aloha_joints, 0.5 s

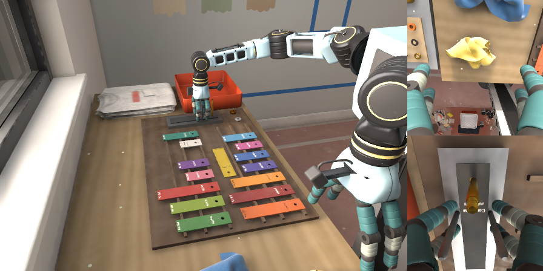R joints 49 74 -57 69 82 -80 -95, 453 -554 844, 0 0 -100, 3 100 0, 44, tips 19 -30 131, 19 29 131, -19 29 131, -19 -29 131. L joints 98 64 -78 113 -79 106 -38, 418 259 1072, 0 0 -100, 0 -100 0, 112, tips 19 66 131, 19 -66 131, -19 -66 131, -19 66 131. Torso joints 688. Base. Camera 704 509 1434, -20 -82 -54, -97 25 -1
[1.719, 1.115, -1.369, 1.980, -1.372, 1.850, -0.670, 1.00, 0.019, 0.066, 0.131, 0.019, -0.066, 0.131, -0.019, -0.066, 0.131, -0.019, 0.066, 0.131, 0.859, 1.283, -0.998, 1.212, 1.440, -1.391, -1.661, 0.39, 0.019, -0.030, 0.131, 0.019, 0.029, 0.131, -0.019, 0.029, 0.131, -0.019, -0.029, 0.131, 0.688, 0.000, 0.000, 0.000]

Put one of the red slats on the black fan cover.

[1.719, 1.115, -1.368, 1.981, -1.372, 1.850, -0.670, 1.00, 0.019, 0.066, 0.131, 0.019, -0.066, 0.131, -0.019, -0.066, 0.131, -0.019, 0.066, 0.131, 0.921, 1.326, -0.959, 1.268, 1.441, -1.499, -1.645, 0.41, 0.019, -0.031, 0.131, 0.019, 0.031, 0.131, -0.019, 0.031, 0.131, -0.019, -0.030, 0.131, 0.688, 0.000, 0.000, 0.000]
